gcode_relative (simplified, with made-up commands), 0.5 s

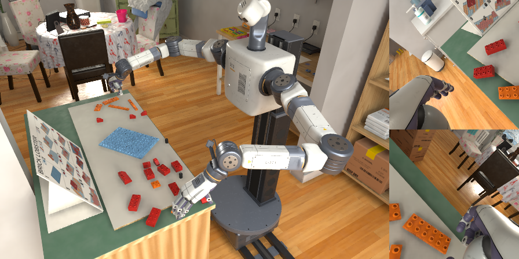R 542 -611 48, 0 0 -100, 26 -97 0, 27, tips 16 18 107, 16 76 108, 6 43 74, -10 40 66, -21 39 60. L 565 394 128, 0 0 -100, -98 17 0, 96, tips 15 12 123, 21 -106 124, 4 -106 125, -13 -107 122, -28 -104 102. Base. Camera 856 959 888, -38 -72 -58, -88 47 -1

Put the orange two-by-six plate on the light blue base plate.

T1 G91 G1 X31.1 Y-2.3 Z-10.9 A0.4 B0.4 C-0.5 S26.8
